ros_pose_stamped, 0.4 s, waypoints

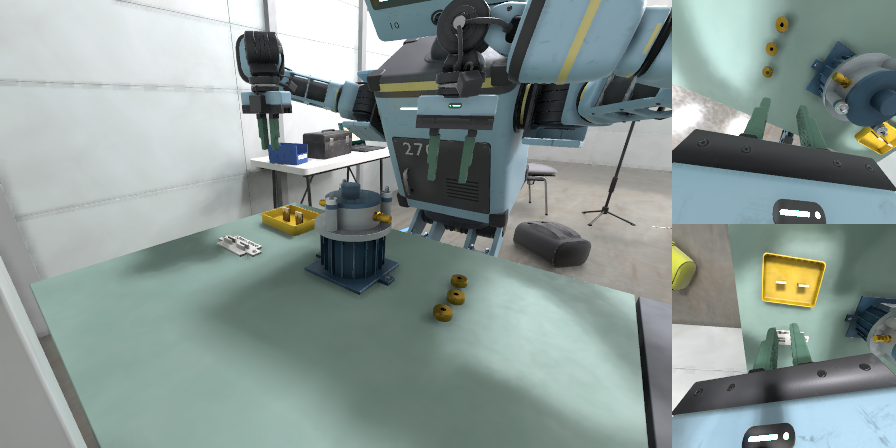R 429 -297 222, -1 0 -100, -30 95 0, 18. L 409 146 203, 1 -1 -100, 27 -96 1, 38. Base. Camera 915 335 311, -71 -61 -36, -65 76 -1
right_pose: {position: {x: 0.4290, y: -0.2970, z: 0.2217}, orientation: {x: 0.152, y: -0.988, z: 0.000, w: 0.003}}
right_gripper: {position: 0.0178}
left_pose: {position: {x: 0.4095, y: 0.1461, z: 0.2028}, orientation: {x: 0.991, y: 0.134, z: 0.004, w: 0.004}}
left_gripper: {position: 0.0380}
base: {forward: 0.0000, left: 0.0000, turn_left: 0.000}

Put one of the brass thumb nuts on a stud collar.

right_pose: {position: {x: 0.4291, y: -0.2972, z: 0.2213}, orientation: {x: 0.152, y: -0.988, z: 0.000, w: 0.003}}
left_pose: {position: {x: 0.3980, y: 0.1848, z: 0.1431}, orientation: {x: 0.967, y: 0.256, z: 0.002, w: 0.003}}
base: {forward: 0.0000, left: -0.0002, turn_left: 0.000}
